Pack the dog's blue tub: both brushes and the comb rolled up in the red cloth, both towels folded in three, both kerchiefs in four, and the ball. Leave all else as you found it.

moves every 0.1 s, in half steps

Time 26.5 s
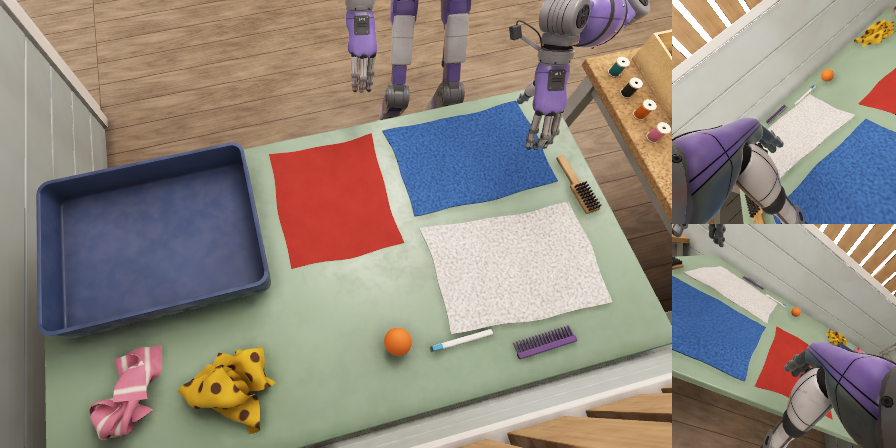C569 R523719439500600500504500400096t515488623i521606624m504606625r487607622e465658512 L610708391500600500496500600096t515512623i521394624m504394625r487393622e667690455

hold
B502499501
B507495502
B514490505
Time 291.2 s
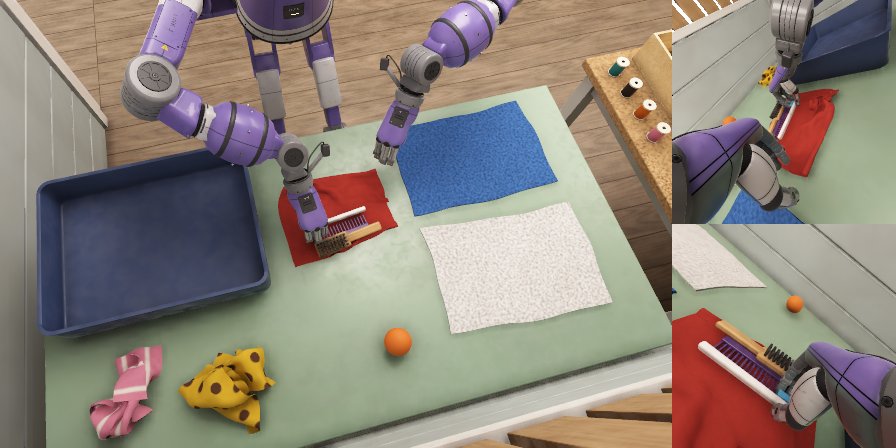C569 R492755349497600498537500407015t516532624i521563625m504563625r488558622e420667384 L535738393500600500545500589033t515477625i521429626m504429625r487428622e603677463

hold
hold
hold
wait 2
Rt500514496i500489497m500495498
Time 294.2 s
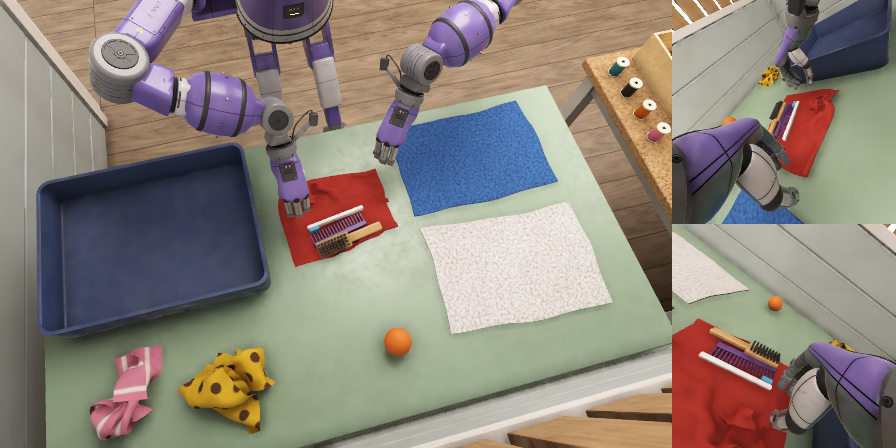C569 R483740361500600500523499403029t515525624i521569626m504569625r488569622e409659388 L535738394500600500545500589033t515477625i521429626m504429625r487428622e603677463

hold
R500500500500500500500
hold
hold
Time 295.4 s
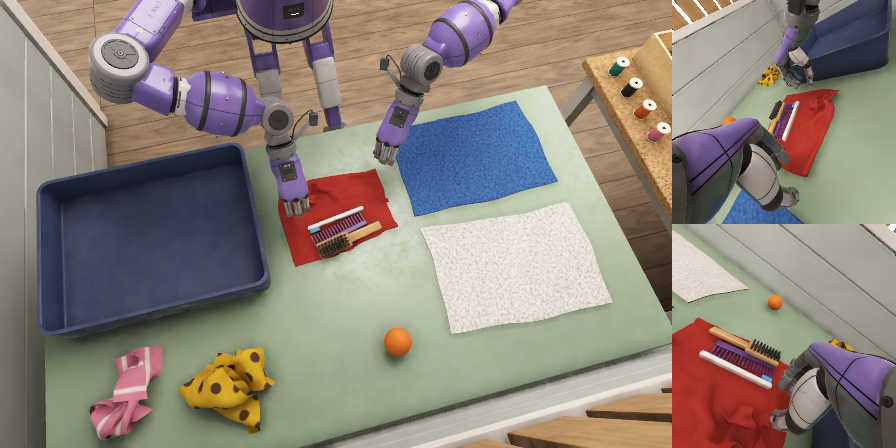C569 R483740361500600500523500403029t515525624i521569626m504569625r488569622e409659388 L535738393500600500545500589033t515477625i521429626m504429625r487428622e603677463

hold
hold
hold
R502504503 L500506486500488500500t500497500i500504500m500503500r500503500
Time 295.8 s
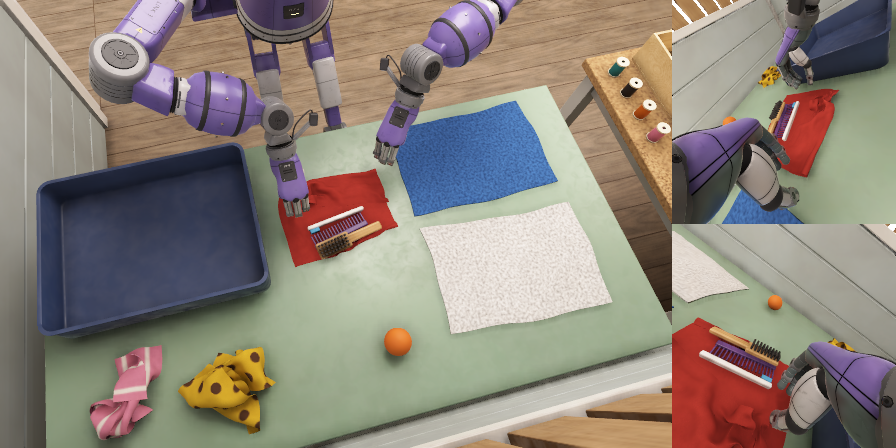C569 R483740361500600500523500403029t515525624i521569626m504569625r488569622e409659388 L535738393500600500545500589033t515477625i521429626m504429625r487428622e603677463

R504510507 L501512470500474500500t500492498i500506499m500502499
R504512507 L501514463500468500500t500498500i500503500m500502500r500502500
R504510507 L501514463500468500500r500501500
R506508508 L500514464500470500500
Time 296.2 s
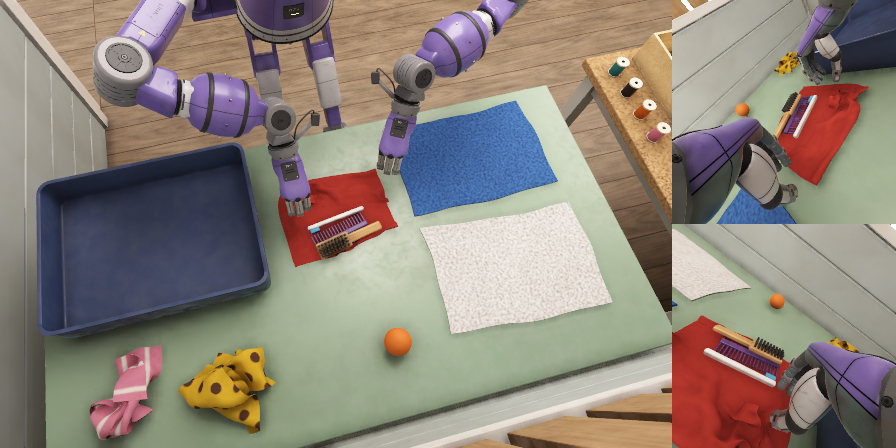C569 R484742362500600500523500403029t515525624i521569626m504569625r488569622e410661387 L536741387500600500528500596026t515473624i521433625m504432625r487431622e601681457

R506508508 L501514466499470498500
R506510508 L503514464499470498500e481512462
R507510507 L500514464500470500500
R506508506 L501514466500470500500
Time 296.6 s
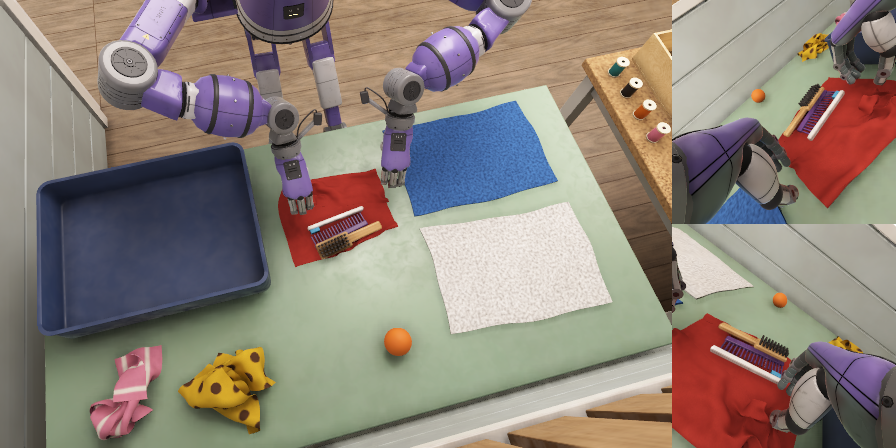C569 R485745364500600500523500403029t515525624i521569626m504569625r488569622e411663386 L536744379500600500502500600027t515475625i521433626m504432625r487431622e597684448

R504508507 L503514464499470498500
R504510507 L503514464499470498500
R504510507 L499512467500472500500
R503506505 L500508478500482500500
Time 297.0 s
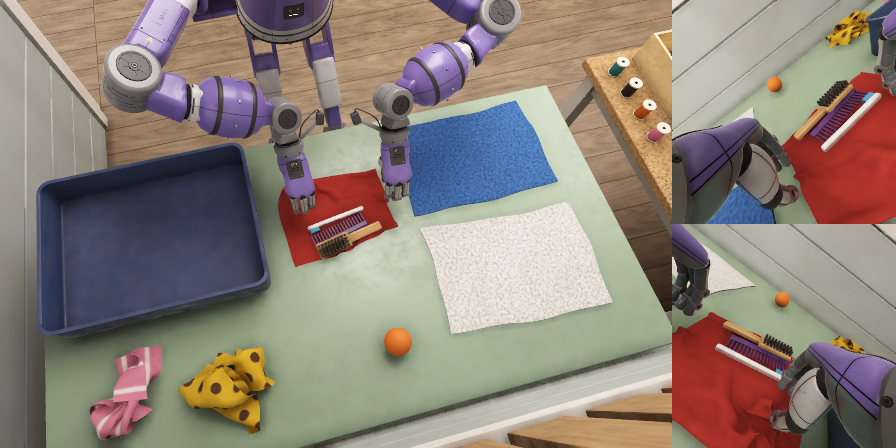C569 R486747365500600500523500403029t515525624i521569626m504569625r488569622e413664386 L536747371500600500480500598027t515475625i521433626m504432625r487431622e591688441

hold
hold
hold
hold
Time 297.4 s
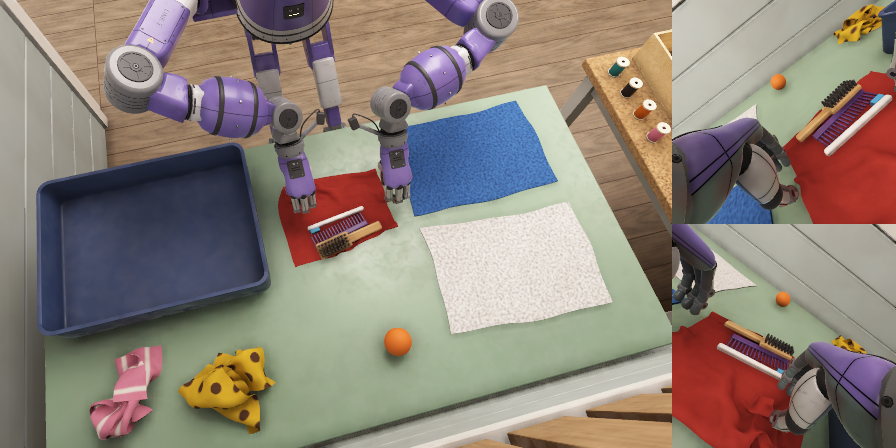C569 R486747366500600500523500403029t515525624i521569626m504569625r488569622e413664386 L536747370500600500477500597027t515475625i521433626m504432625r487431622e590688440

R502510499e506500498 L499510496
R506518498 L497522492
R506522498 L497526492
R502522499 L498522494
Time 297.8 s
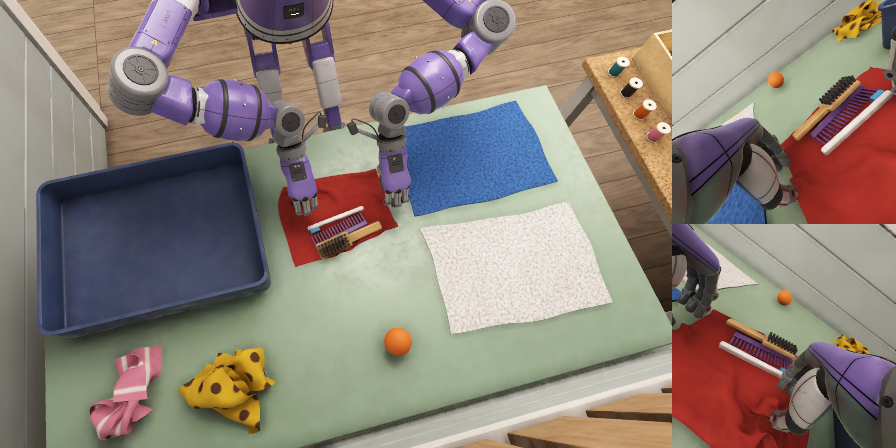C569 R487750365500600500523500403029t515525624i521569626m504569625r488569622e415666385 L536751369500600500477500597027t515475625i521433626m504432625r487431622e589690439

R500520500 L499518498
R500518500 L500516500
R500516500 L500514500
R500514500 L500514500
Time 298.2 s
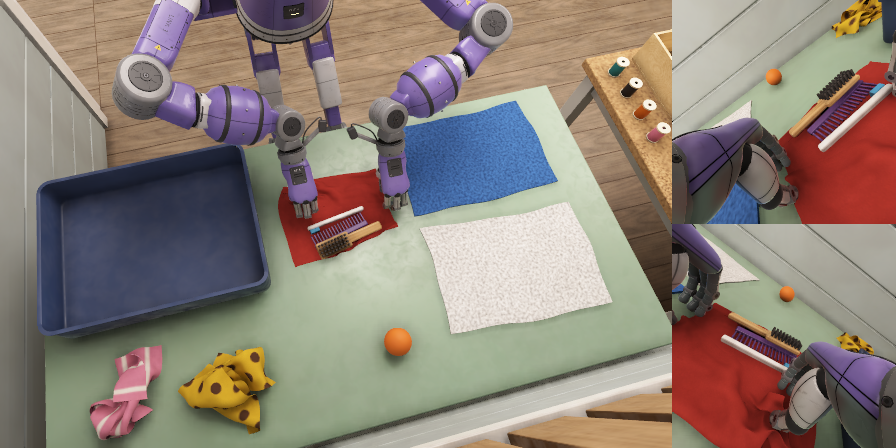C569 R487754365500600500523500403029t515525624i521569626m504569625r488569622e415669385 L536755369500600500477500597027t515475625i521433626m504432625r487431622e589692439

R501508502
R501504502
L500500500
hold
Rt500503500i500496500m500498500r500497500 Lt500497500i500504500m500503500r500503500
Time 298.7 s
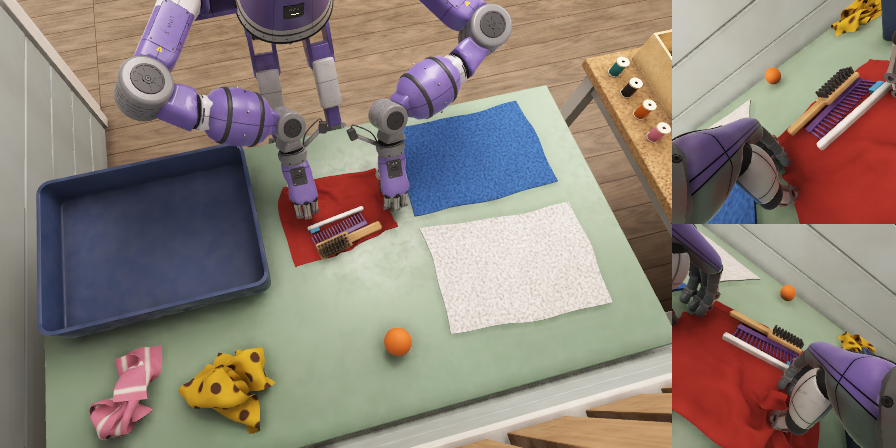C569 R487755366500600500523500403029t515525624i521569626m504569625r488569622e416670385 L536756369500600500477500597027t515475625i521433626m504432625r487431622e588693440

Rt500505500i500494500m500496500r500494500 Lt500495500i500506500m500505500r500505500
Ri500494500m500496500 Lt500495500i500506500m500505500r500505500
Rt500504500i500494500m500495500r500494500 Lt500495500i500506500m500505500r500505500
Rt500504500i500494500m500496500r500494500 Lt500495500i500506500m500505500r500505500
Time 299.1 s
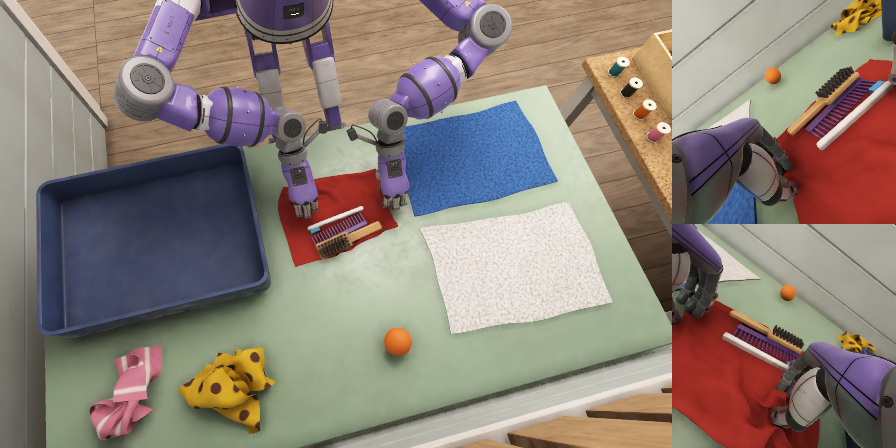C569 R487755366500600500523500403018t515529624i521562626m504564625r488563622e416670385 L536756369500600500477500597016t515469625i521440626m504438625r487437622e588693440

Rt500504500i500494499m500495500r500494500 Lt500495500i500507500m500505500r500505500
Rt500504500i500493499m500495500r500494500 Lt500495500i500507500m500505500r500505500
Rt500504500i500494500m500495500r500494500 Lt500495500i500507499m500505500r500505500
Rt500504500m500495500r500494500 Lt500495500i500508498m500505500r500505500
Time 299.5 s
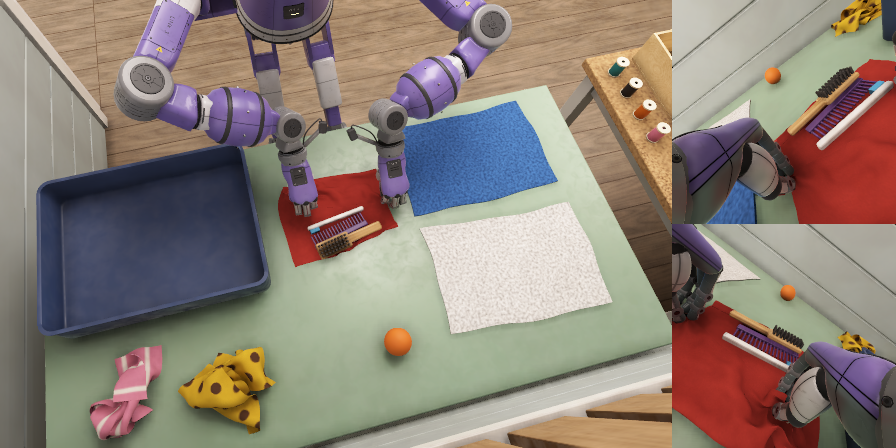C569 R487755366500600500523500403006t515534624i521554625m504558625r487555622e416670385 L536756369500600500477500597002t515463625i521448626m504444626r487444622e588693440

Rt500505500i500495500m500495500r500494500 Lt500495500m500506500r500505500
Rt500505500i500494499m500495500r500494499 Lt500494500m500506500r500505500
Rt500505500m500495500 Lt500492499m500506500r500506500
Rt500506500m500495500 Lt500491499
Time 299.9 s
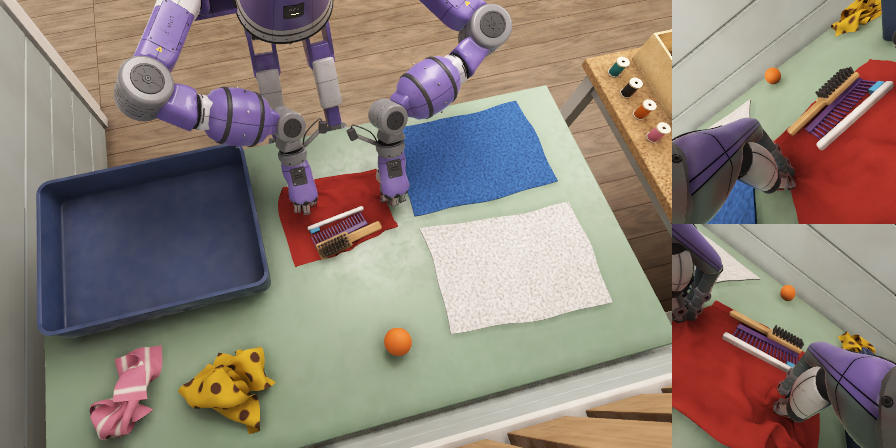C569 R487755366500600500523500403000t515538625i522550626m504551625r487548621e416670385 L536756369500600500477500597000t515461626i521450626m504451626r487450622e588693440

Rt500507500m500495500r500499500 Lt501489496i499506498m500502498
Ri499497499m500498500 Lt503477490i499513495m501506496
Rt502518493i498489496m500495497 Lt505464483i497521490m501511494
Rt504532487i497482492m501490495 Lt505462481i496522489m501512494
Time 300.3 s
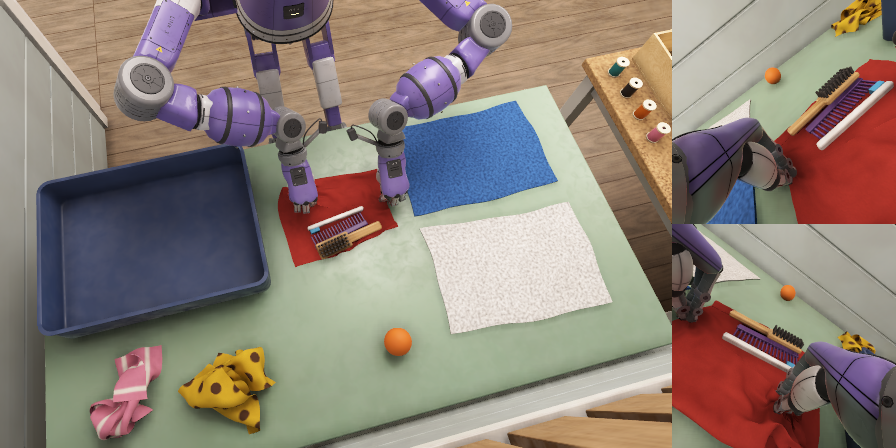C569 R487755366500600500523500403000t514539626i521551626m504550626r487547621e416670385 L536756369500600500477500597000t515454624i524453625m505451626r487453622e588693440

Rt506542479i497476488m502487493 Li494519490
hold
Rm502488493 Li496521489
hold
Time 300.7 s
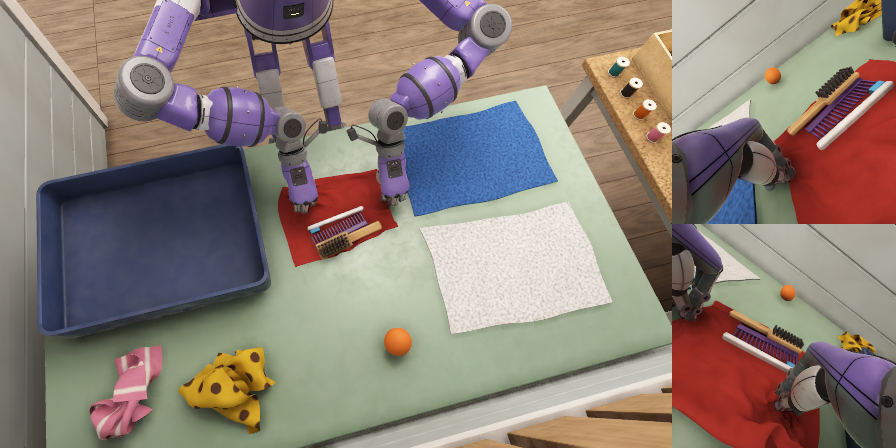C569 R487755366500600500523500403000t514542625i522550626m502548626r487547621e416670385 L536756369500600500477500597000t513452624i522452625m505451626r487453622e588693440

hold
hold
hold
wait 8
R498492504 L500496500t505472485i497517491m500511493r500498500e499492496
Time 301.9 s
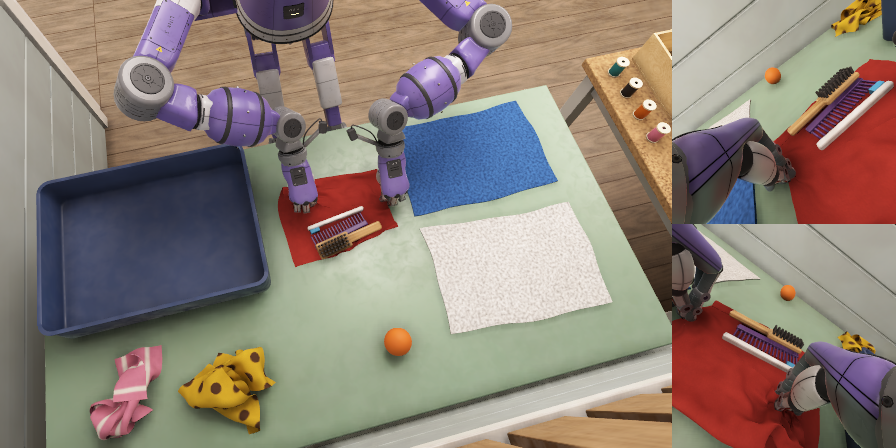C569 R487755366500600500523500403000t515542625i522550626m504549626r487547621e416670385 L536756369500600500477500597000t513452624i522452625m505451626r487453622e588693440

R497486507 L501490502t503493496i499502498m499497498r499489501
R497484507 L502488503t502518501i500483501m499481501r499479500
R499484506e500484500 L502488503t502523501i501480500m500481499r500478500
R499484506 L501488502t502525502i500483501r501486499
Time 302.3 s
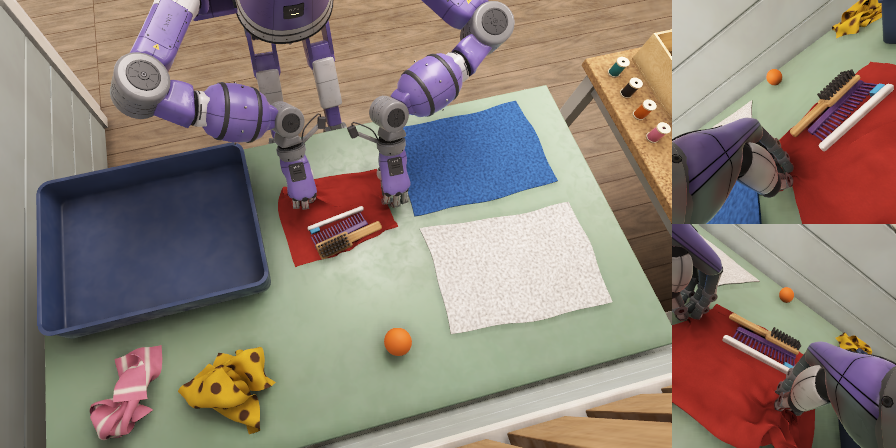C569 R487752367500600500523500403000t515542625i522550626m504549626r487547621e415667385 L536754369500600500477500597013t515464624i522438626m504435626r487434622e589691440

R497486507 L501488502t500514500i499490500m500493499
R496484505 L502488503
R499484506 L502488503m500498500
R499484506 L501488502
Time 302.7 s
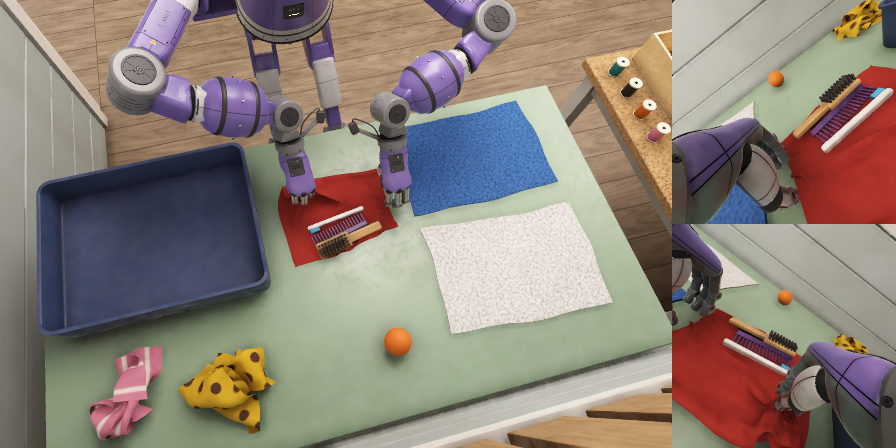C569 R487748368500600500523500403000t515542625i522550626m504549626r487547621e414665385 L536751370500600500477500597034t515478624i521429626m504428625r488428621e590690440

R497486507 L501488502
R497486507 L501488502
R499486506 L501490502
R499490503 L501494502
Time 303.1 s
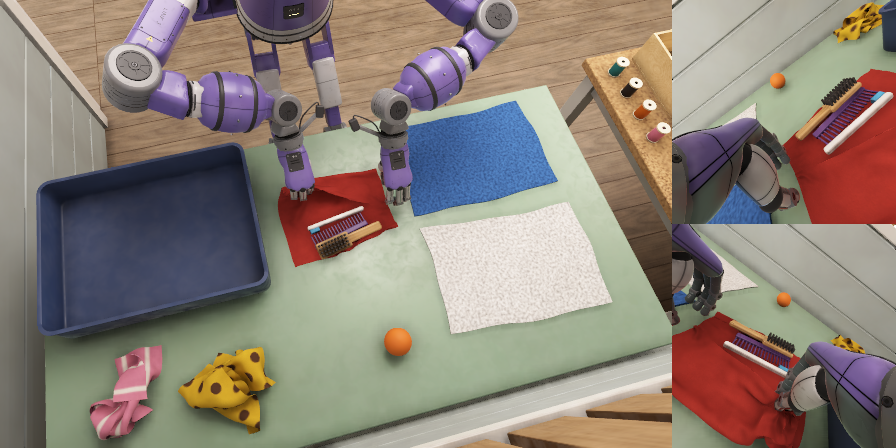C569 R486745370500600500523500403000t515542625i522550626m504549626r487547621e413663386 L537749370500600500477500597035t515478624i521428626m504428625r488428621e591689441

hold
hold
hold
hold
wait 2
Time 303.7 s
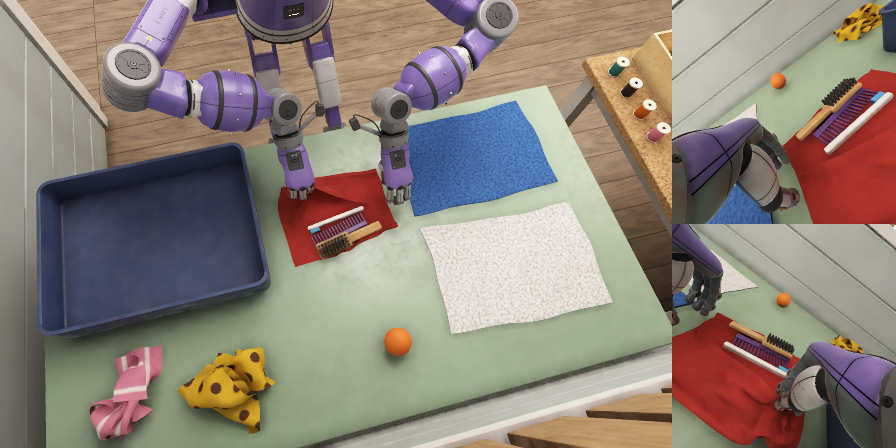C569 R486745370500600500523500403000t515542625i522551626m504549626r487547621e412663386 L537748370500600500477500597035t515478624i521428626m504428625r488428621e591688441

R494488509503500501500 L498498501
R490478517506500501500 L497496502
R487474521508500502500e490472507 L495494503
R488476525509500503500e487474506 L494494506
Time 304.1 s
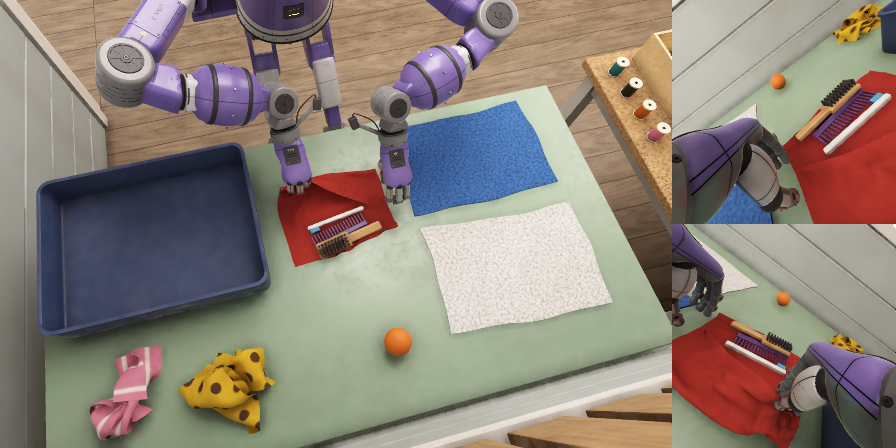C569 R484741373500600504523504403000t515542625i522551626m504549626r487547621e410660387 L536748371500600500477500597035t515478624i521428626m504428625r488428621e591688440

R486480526509500503500e490484507 L494494506
R486486529509500503500e485486506 L493494507
R486490529509500503500t505538480e489490505 L492492510
R486488529508500502500e486490505 L490488509
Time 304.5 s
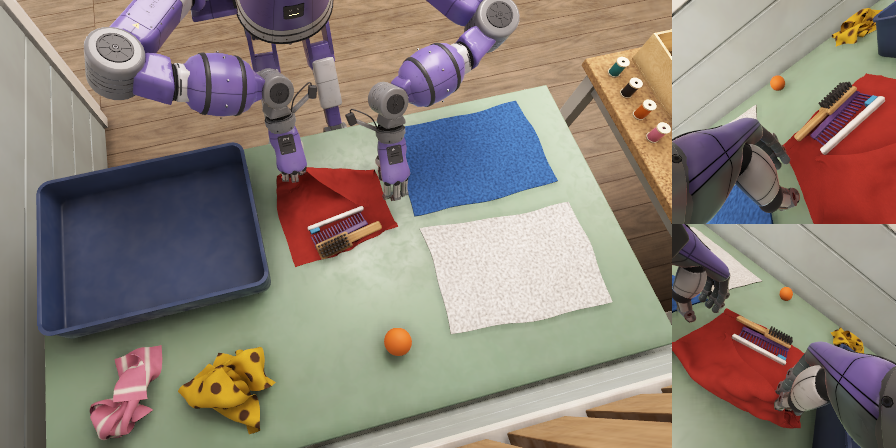C569 R481737379497599510523510403000t515542625i522551626m504549626r487547621e408656388 L535746372500600500477500597035t515478624i521428626m504428625r488428621e591688440

R485494532511500502500e486494505 L487492513
R486496529511500502500e491494504 L487490513
R492498517 L491494508
hold
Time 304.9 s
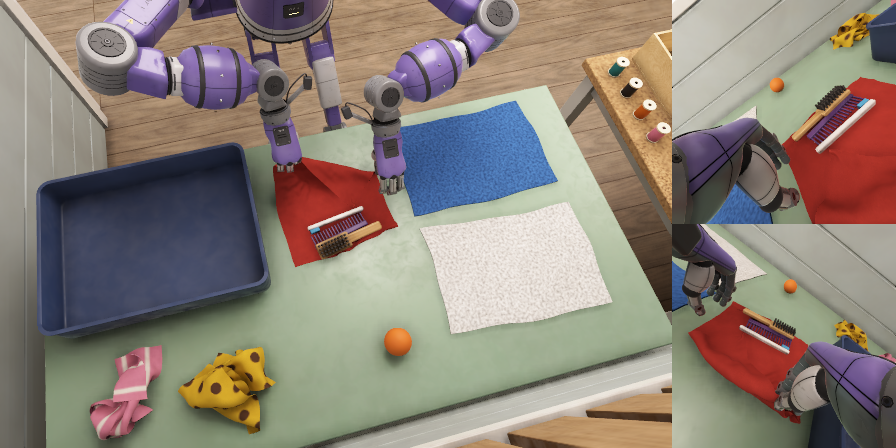C569 R478736385496599516523517404000t515542625i522551626m504549627r487547621e405655389 L532744375500600500477500597035t515478624i521428626m504428625r488428621e590687440

hold
hold
hold
hold
R494498485497492499500 L493496497506510501500t500505500i500494500m500495500r500495500
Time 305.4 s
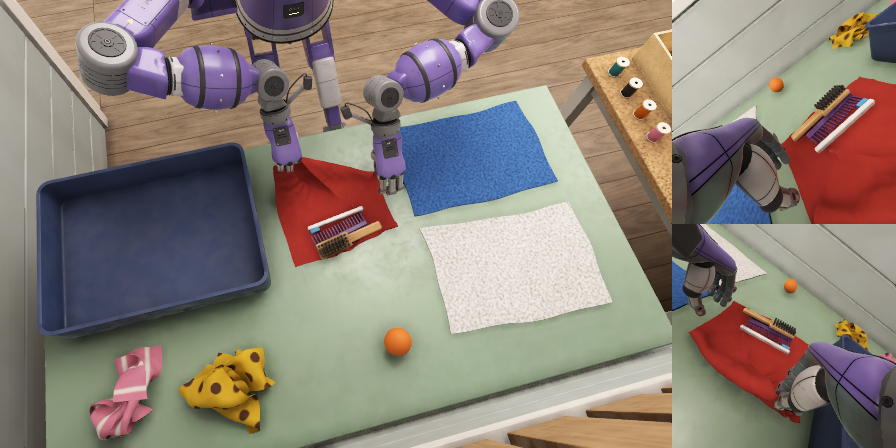C569 R478736385496599517523517404000t515542625i522551626m504549627r487547621e405655389 L532744375500600500477500597035t515478624i521428626m504428625r488428621e590687440

R491496470494484499500 L487494495513520501500t500511500i500489500m500489500r500489500
R490496463493478497500 L483494492516524502500
R490498463492476496500 L483496492516524502500
R490498463492476496500 L481496493516522502500
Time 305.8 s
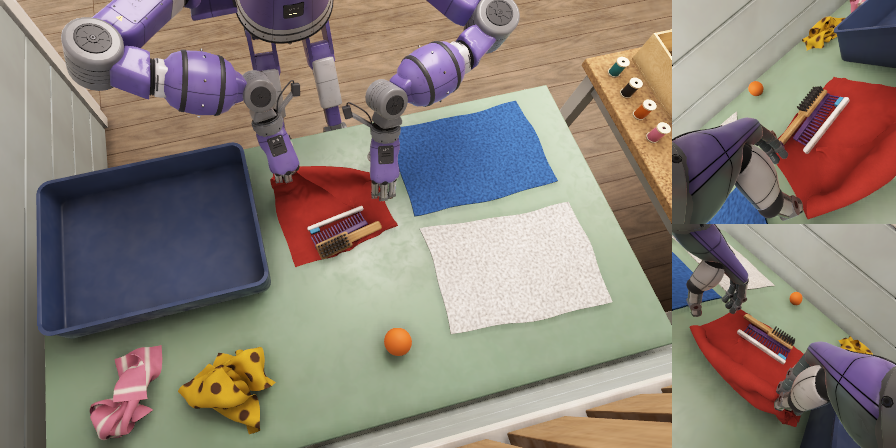C569 R476736377496599511539511409000t514542625i522551626m504549627r487547621e399656392 L528743374500599512496488599056t515489624i521418626m504417625r487417621e589685437

R488498465493476497500 L478494493516520502500
R487500463493474497500 L476496492516520502500
R487500463492472496500 L474498491514518500500
R487500463492472496500e466516521 L473496489514516500500e475488466
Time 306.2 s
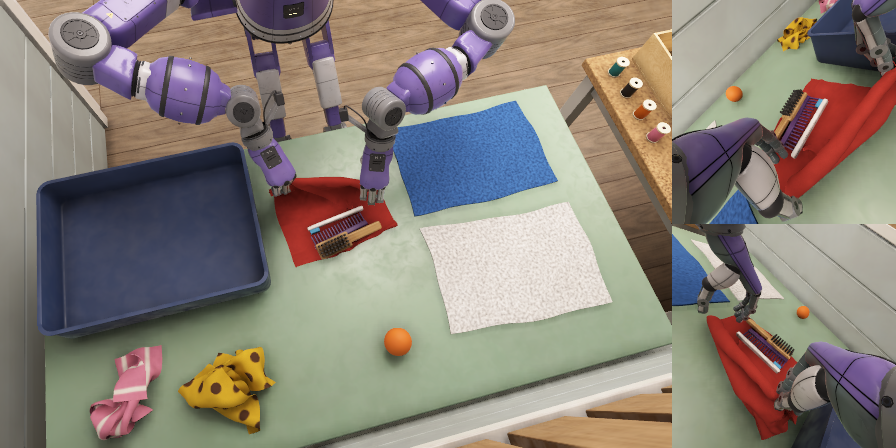C569 R473736369497600504557506418000t515542625i522551626m504549626r487547621e393656396 L523742372502597523510476597057t515489624i521418626m504417625r487417621e585683432

R485502464494470494500 L469496490516516499500
R485504464496468493500e471514517 L467498491515514497500
R486500466494470494500e477514516 L469498490512512497500
R491502480496482498500 L481500493509508499500
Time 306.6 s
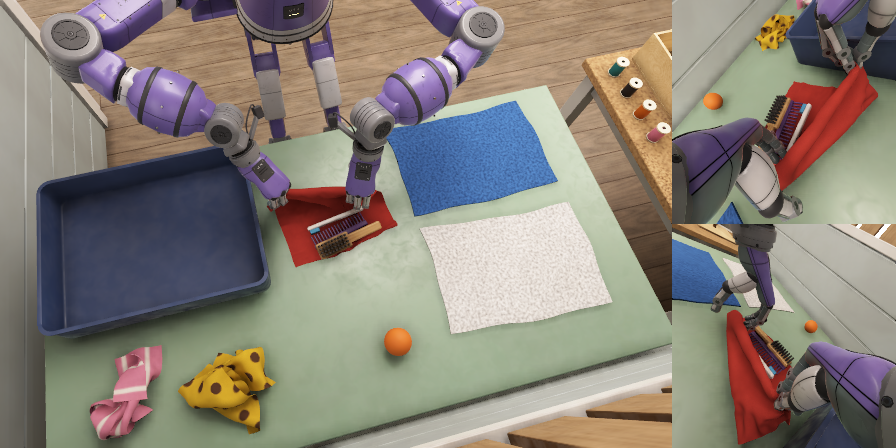C569 R471736361500600500574500432000t515542625i522551626m504549627r487547621e387660399 L516742371507594533519466592057t515489624i521418626m504417625r487417621e578681425

hold
R500500500499498498500
hold
L498500501
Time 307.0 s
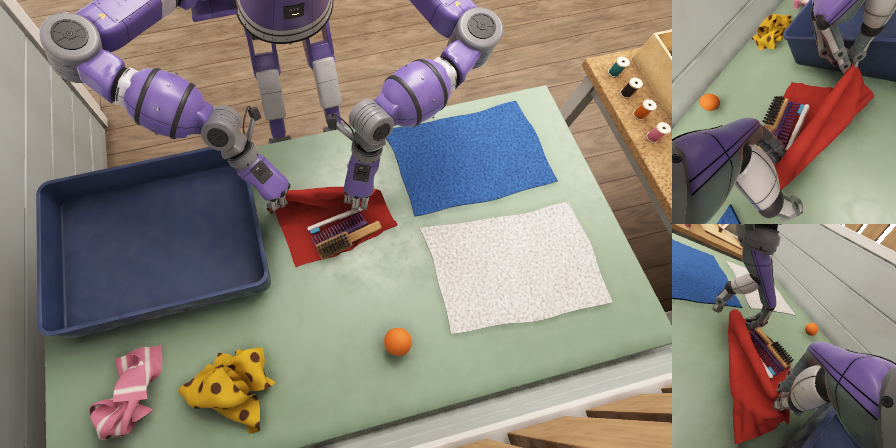C569 R470736361500600499575499434000t515542625i522551626m504549626r487547621e386660400 L516742371507594534520466592057t515489624i521418626m504417625r487417621e577681424

hold
hold
hold
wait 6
R501498523501494502500 L501494497496496501500t500494500i500504500m500504500r500504500
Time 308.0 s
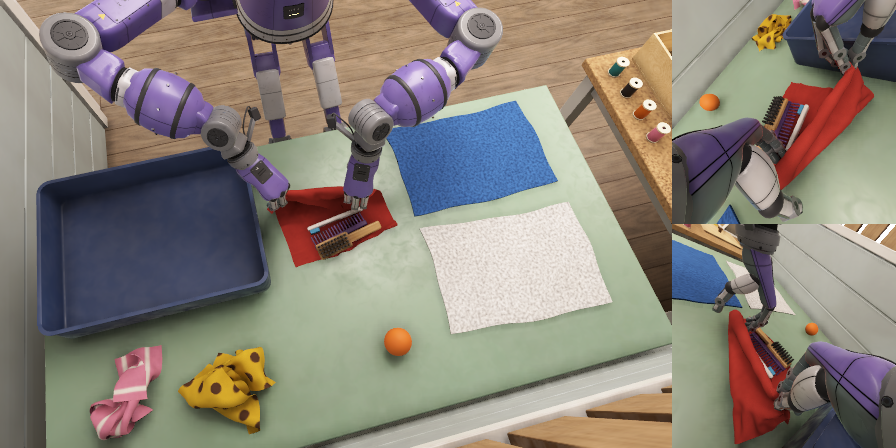C569 R470736361501600500575499434000t515542625i522551626m504549626r487547621e386660400 L516742371507594534519466592057t515489624i521418626m504417625r487417621e577681424

R501496545501488502500 L499490496489492502500t500489500i500509500m500509500r500510500
R501496552500486500500 L497490495487490502500t500487500i500512500m500512500r500512500
R503500554500484500500 L493494497488490501500t500497500i500502500m500501500r500505500
R500500553500484500500 L493496497488488501500t501486497i499508498m500503499r500505500
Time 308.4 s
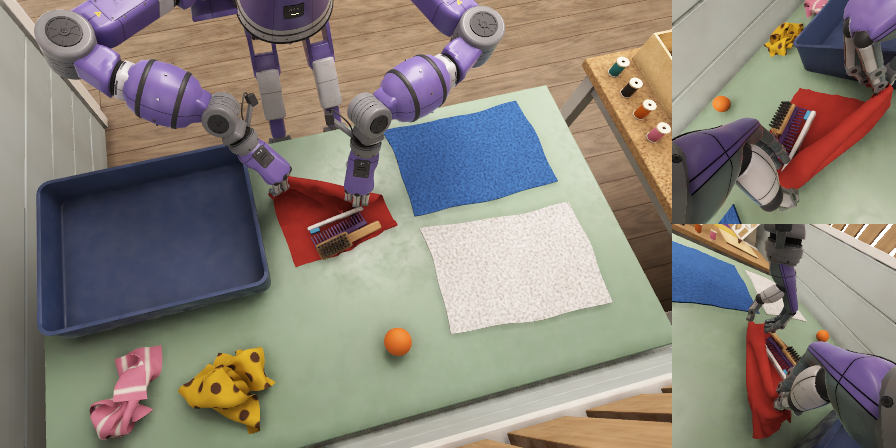C569 R471736372500600500581500442000t515543625i522551626m504549626r487547621e383661403 L515740370504596526513474596035t515478624i521428626m504427625r488428621e578681425

R500500553500484500500 L492498498488488501500t500498500i500504500m500504500
R500504553500486500500 L490500500488488501500t501494498i500506499m500504499
R500508553502486499500 L487502499488488501500t501483495i500512497m500507498
R499512549502486499500 L483504500488488501500t500502500i500500501m499500500
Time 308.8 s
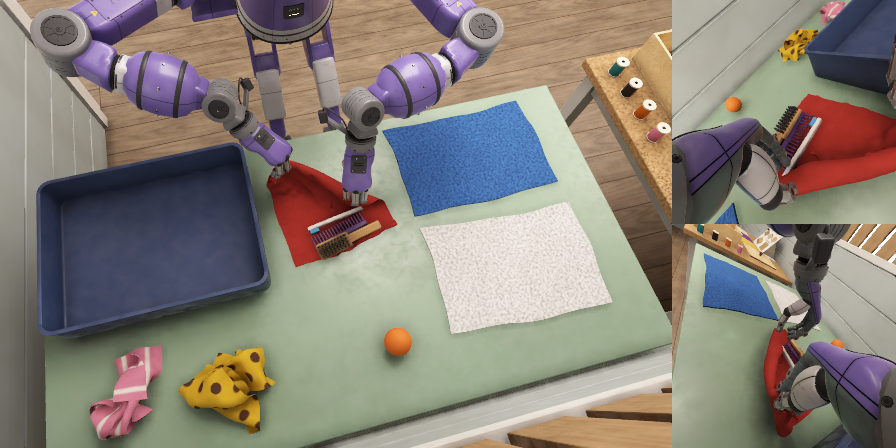C569 R471736383500600500587499451000t515543625i522551626m504549626r487547621e379663406 L513740369501598517504483598019t516467622i521436624m504431624r488431621e578683425

R499516549500486500500 L481506501490488500500t500495499i500503499m500502500
R499522549501486502500 L477508501490486500500t499512504i500493502m500499502
R498526547501486502500 L474510501488486501500t499508502
R499528544502486499500 L473514499488484501500i500495501e475510485
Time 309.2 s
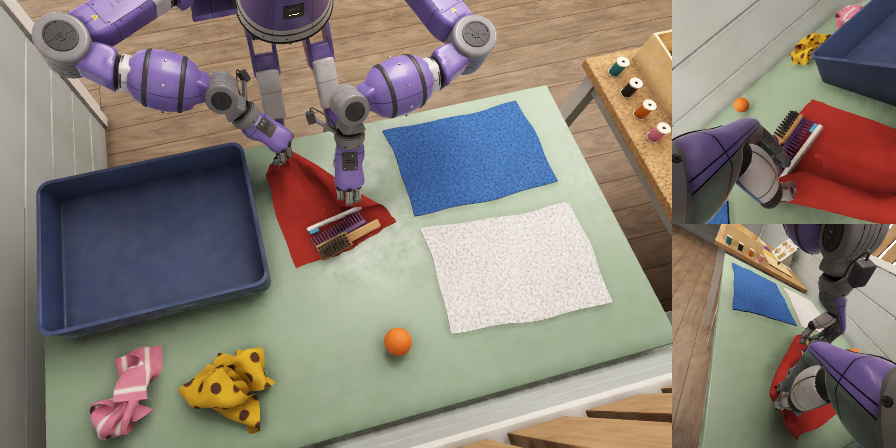C569 R471741394500600500592500461000t515543625i522551626m504549626r487547621e378666407 L508741369499600509494491599025t515472624i521433625m504431625r488431621e575686423

R499530542502486499500 L470518499489482498500
R499536537500486500500 L469524497489478498500
R498538533500486500500 L469528497491478497500
R499524520 L479518497493486497500
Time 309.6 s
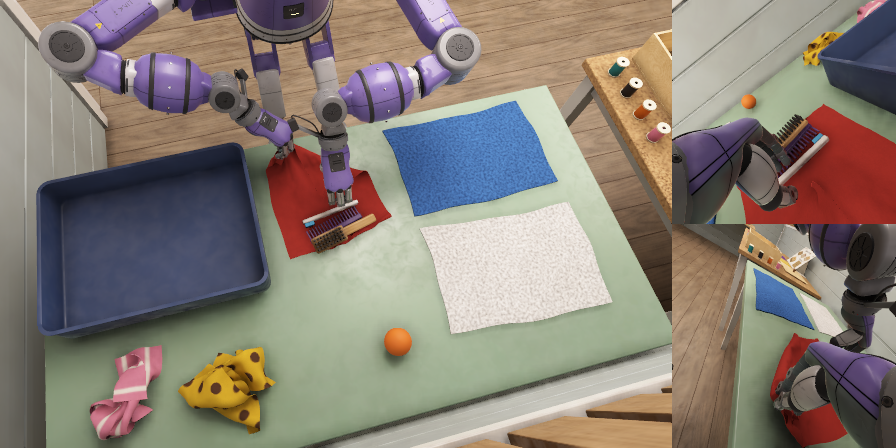C569 R470748402500600500596500470000t515543625i522551626m504549626r487547621e378670407 L501746368500600501479499598029t515475624i521431625m504431626r488431621e567690419

L492506498497496499500
hold
R500500500
hold
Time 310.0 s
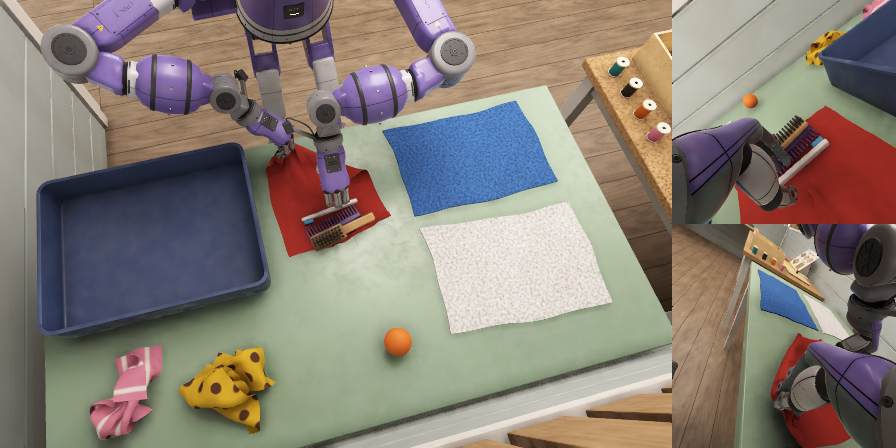C569 R470749403500600500596500471000t515543625i522551626m504549626r487547621e378671407 L500747368500600500477500597029t515475624i521431625m504431626r488431621e566691419

hold
L487508513
L477516523
L477522520
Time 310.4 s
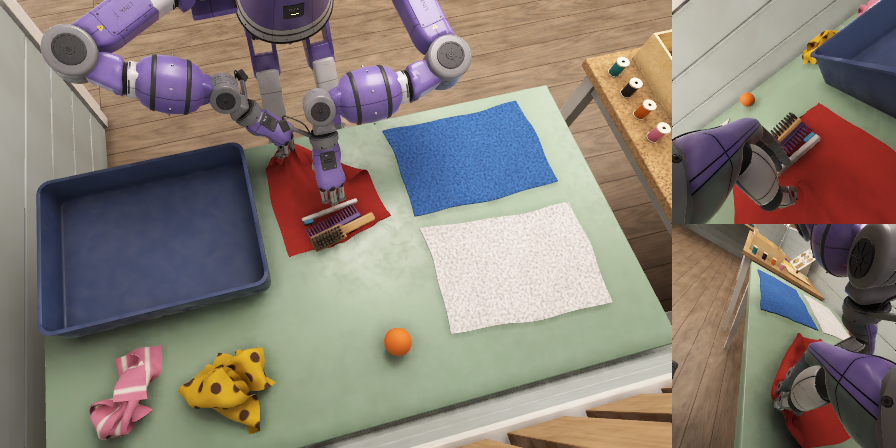C569 R470749403500600500596500471000t515543625i522551626m504549626r487547621e378671407 L498749370500600500477500597029t515475624i521431625m504431626r488431621e564693418

L483522511
L492524506
L498522501
L502518496
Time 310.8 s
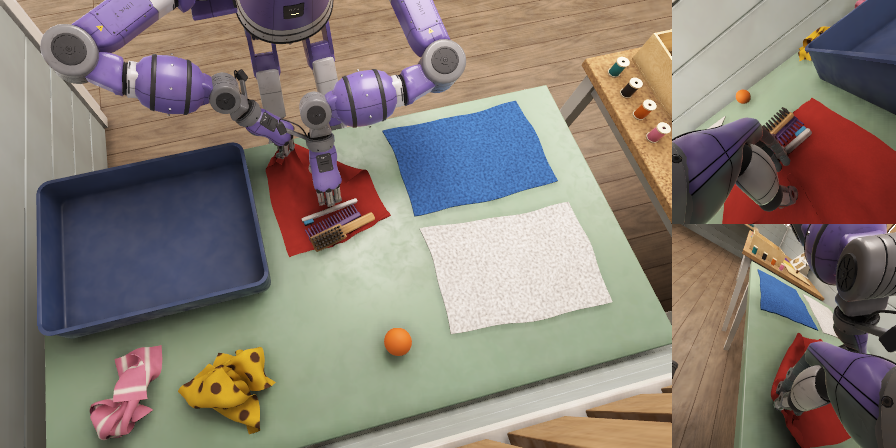C569 R470749403500600500596500471000t515543625i522551626m504549626r487547621e378671407 L496754372500600500477500597029t515475624i521431625m504431626r488431621e562696419

L502514489e499498498
L504508481
L506500474
L509500470m500499500
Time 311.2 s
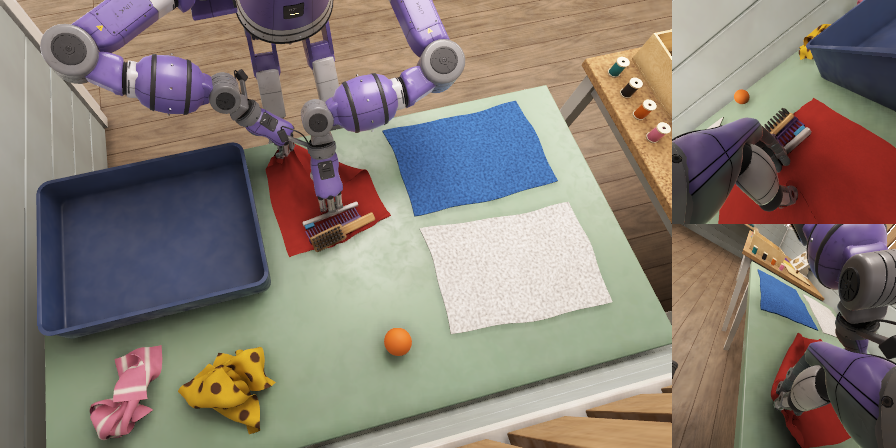C569 R470749403500600500596500471000t515543625i522551626m504549626r487547621e378671407 L497755367500600500477500597028t515475624i521431625m504432625r488431621e562695418

L509500470m500498500
L509500470
L509500470
L507500471m500498500
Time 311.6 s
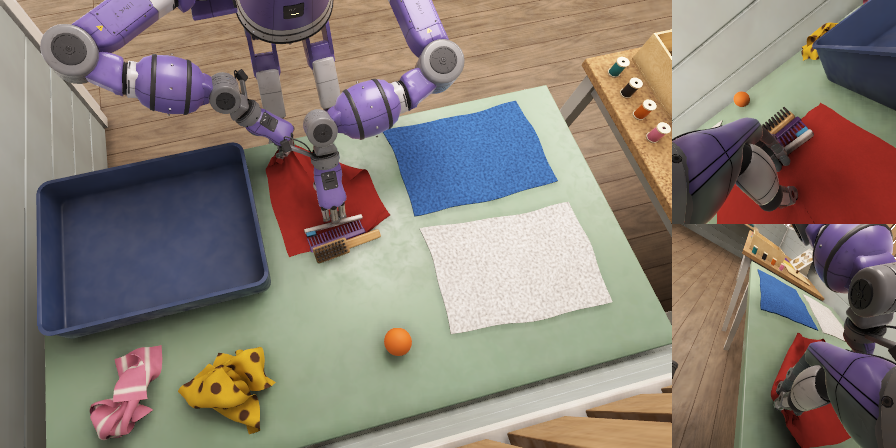C569 R470749403500600500596500471000t515543625i522551626m504549626r487547621e378671407 L499755361500600500477500597029t515475624i521431625m504431625r488431621e561695418

L507500471
L509500470e496490493
L507500471
L503500483
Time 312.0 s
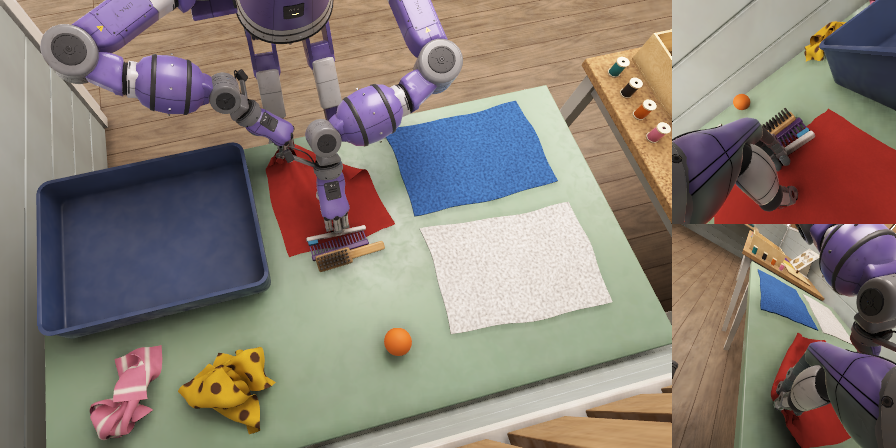C569 R470749403500600500596500471000t515543625i522551626m504549626r487547621e378671407 L500755355500600500477500597029t515475624i521431625m504431625r488431621e560693416

L501500494
hold
hold
Lm500500501
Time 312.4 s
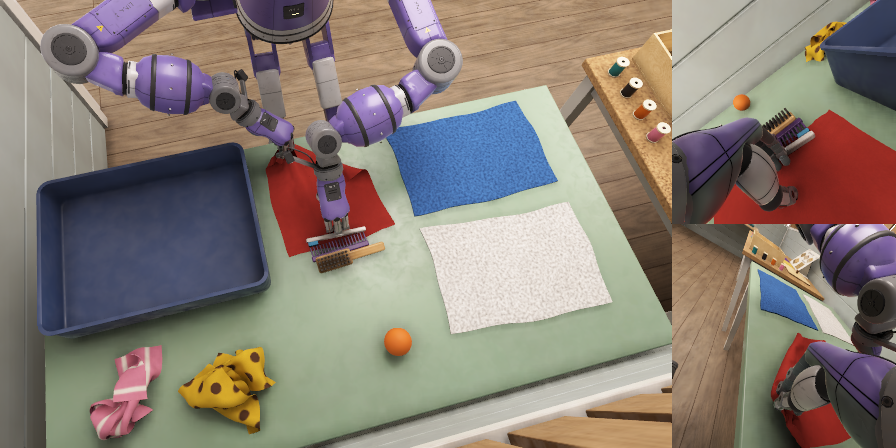C569 R470749403500600500596500471000t515543625i522551626m504549626r487547621e378671407 L500755354500600500477500597029t515475624i521431625m504430625r488431621e559693416

L501502497
L504502485
L509502470
L512502461
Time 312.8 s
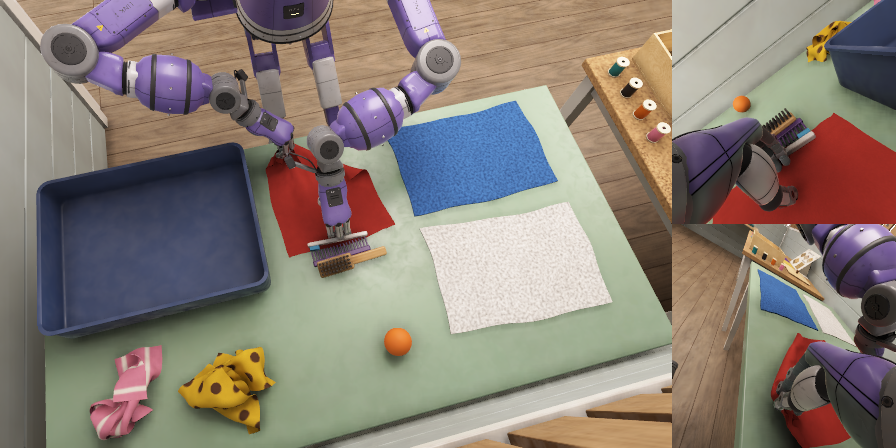C569 R470749403500600500596500471000t515543625i522551626m504549626r487547621e378671407 L501755350500600500477500597029t515475624i521431625m504432625r488431621e558693416

L511504459
L511504459
L510502462
L513500462e484492491
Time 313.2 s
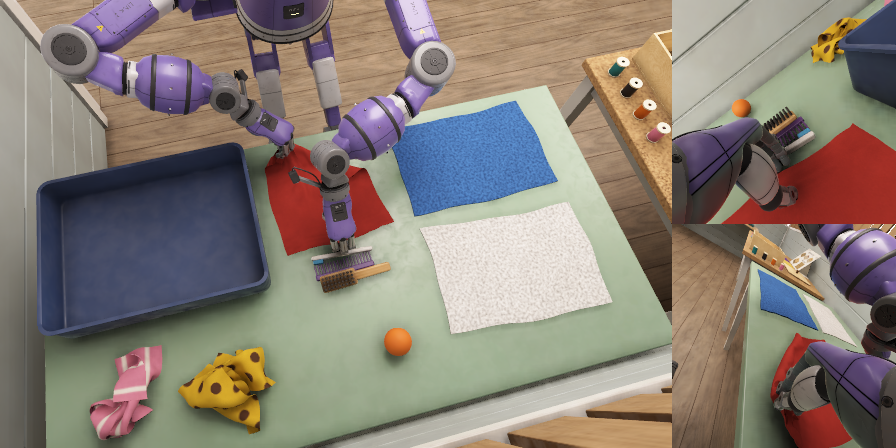C569 R470749403500600500596500471000t515543625i522551626m504549626r487547621e378671407 L504756341500600500477500597029t515475624i521431625m504431626r488431621e555693414

L512502461e484492491
L512502461m500498500e482496491
L513502462e480498492
L513502462
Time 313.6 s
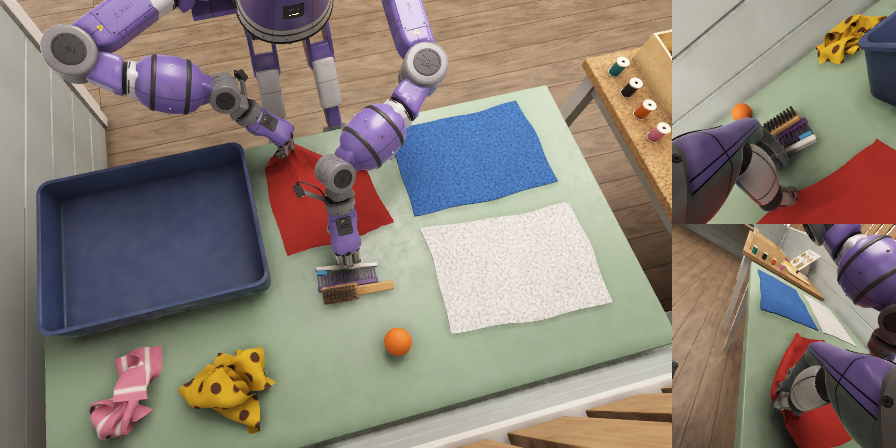C569 R470749403500600500596500471000t515543625i522551626m504549626r487547621e378671407 L507756333500600500477500597029t515475624i521431625m504431625r488431621e551691412

L514502459
L513500462
L513500465
L509502477
